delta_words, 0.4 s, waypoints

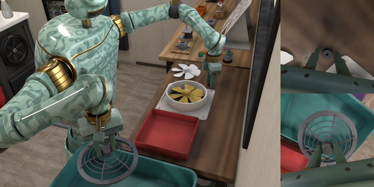R -137 562 512, 1 100 0, -93 0 -37, 31. L 286 697 1024, 1 100 -1, 8 -1 -100, 40. Base. Camera 714, -4 58 81, 100 7 0

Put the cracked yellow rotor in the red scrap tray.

R right 0 close 30 L left 7 up 54 near 6 tipaway 0 B500500500
